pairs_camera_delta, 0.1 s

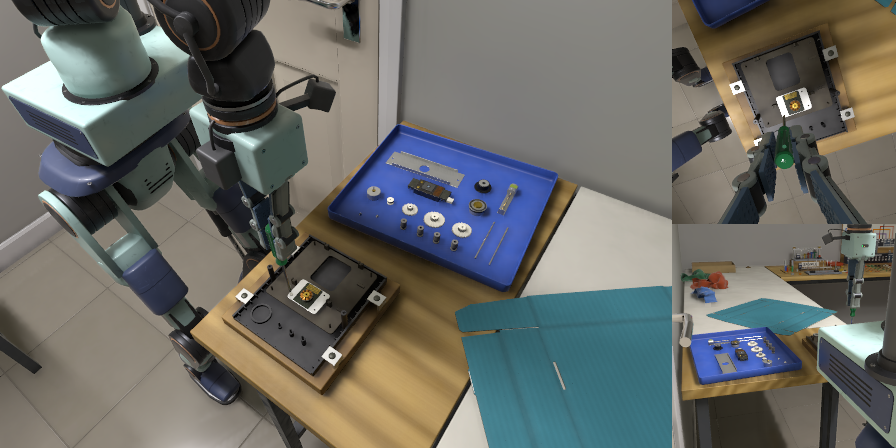R -72 17 546, 7 66 75, 75 46 -47, 16. Base. Camera 585, -6 -65 -75

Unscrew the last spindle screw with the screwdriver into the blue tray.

rotation rx=+1.8 ry=+19.3 rz=+22.3 grip=-16 | base forward=+0 left=+0 turn_left=+0.0
